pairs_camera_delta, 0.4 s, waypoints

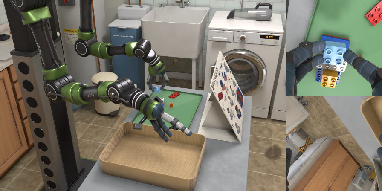R 108 125 1031, 71 69 13, -36 19 91, 126, tips 0 -75 146, 12 74 147, -12 74 147. L 75 -39 1668, 4 87 50, 100 -2 -5, 25, tips 0 21 144, 12 -21 146, -12 -21 146. Base. Camera 1676, -3 -87 -49

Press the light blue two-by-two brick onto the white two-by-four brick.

R: position x=+0 y=+0 z=+0 thumb thumb_x=+0 thumb_y=+0 thumb_z=+0 index index_x=+0 index_y=+0 index_z=+0 middle middle_x=+0 middle_y=+0 middle_z=+0 | L: position x=-2 y=+14 z=-40 rotation rx=+0.2 ry=+5.4 rz=+3.7 grip=-15 thumb thumb_x=+0 thumb_y=-24 thumb_z=-10 index index_x=+0 index_y=+22 index_z=-8 middle middle_x=+0 middle_y=+18 middle_z=-7 | base forward=+0 left=+0 turn_left=+0.0
